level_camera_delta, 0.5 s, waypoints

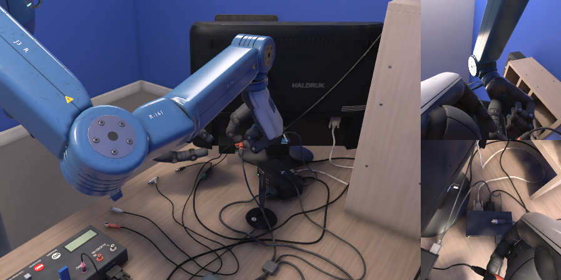R 82 516 902, -50 85 18, 84 52 -12, 0, tips 25 51 154, 27 75 156, 9 64 89, -14 61 79, -31 59 72. L -17 490 864, 93 28 22, -28 96 -3, 8, tips 21 -45 177, 22 -87 178, 9 -62 106, -14 -57 94, -31 -56 85. Camera 659, 0 48 88, 100 0 0

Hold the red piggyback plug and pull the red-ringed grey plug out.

R500500500500500500500t502517493i504482486m500500500r500500500l500500500 L560511488503491496501t500500500i500499500m500501499r500500499l501500499
